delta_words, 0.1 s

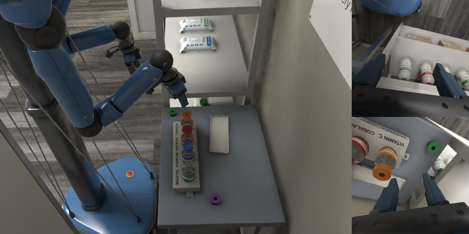R -17 814 856, 24 96 16, -55 0 84, 48. L -219 869 1108, 15 99 1, -4 0 100, 94. Base. Camera 962, -3 73 68, 100 4 0

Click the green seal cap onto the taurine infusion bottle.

R left 15 down 20 away 28 ccw 8 tipleft 1 L right 0 B500500500
